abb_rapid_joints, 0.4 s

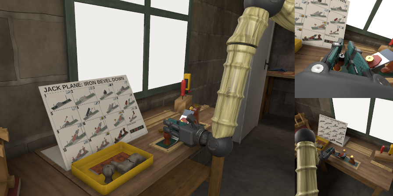R joints 116 -9 14 106 -126 -89 -13, 822 -178 91, 77 -64 -4, -64 -77 0, 16. Torso joints 682. Base. Camera 773 658 426, 17 -95 -26, -98 -18 3
MoveAbsJ [116.1,-9.3,14.2,105.9,-126.0,-88.6,-13.4], vmax, fine, tool0;
g_MoveTo 15.7;
Set_torso [681.7];
Set_base [0.0,0.0,0.0];

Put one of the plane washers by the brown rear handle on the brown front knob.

MoveAbsJ [115.7,-9.4,14.0,105.6,-126.1,-88.6,-13.2], vmax, fine, tool0;
g_MoveTo 25.8;
Set_base [0.0,0.1,0.0];
